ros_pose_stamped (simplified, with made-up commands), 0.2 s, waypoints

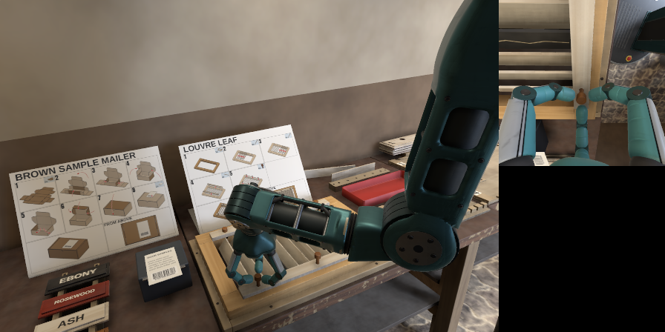R 320 229 868, 0 0 -100, -96 30 0, 24, tips 0 -20 137, 17 10 136, -17 10 137. Base. Camera -211 307 1369, 91 -14 -38, -18 -98 -8
pose: {position: {x: 0.3196, y: 0.2288, z: 0.8680}, orientation: {x: -0.594, y: 0.805, z: 0.000, w: 0.001}}
gripper: {position: 0.0239}
thumb: {thumb_x: 0.0000, thumb_y: -0.0204, thumb_z: 0.1366}
index: {index_x: 0.0174, index_y: 0.0101, index_z: 0.1363}
middle: {middle_x: -0.0174, middle_y: 0.0101, middle_z: 0.1366}
base: {forward: 0.0000, left: 0.0000, turn_left: 0.000}

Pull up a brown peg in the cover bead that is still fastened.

pose: {position: {x: 0.3241, y: 0.2291, z: 0.8819}, orientation: {x: -0.597, y: 0.802, z: 0.000, w: 0.001}}
gripper: {position: 0.0241}
thumb: {thumb_x: 0.0000, thumb_y: -0.0206, thumb_z: 0.1362}
index: {index_x: 0.0179, index_y: 0.0102, index_z: 0.1364}
middle: {middle_x: -0.0177, middle_y: 0.0099, middle_z: 0.1365}
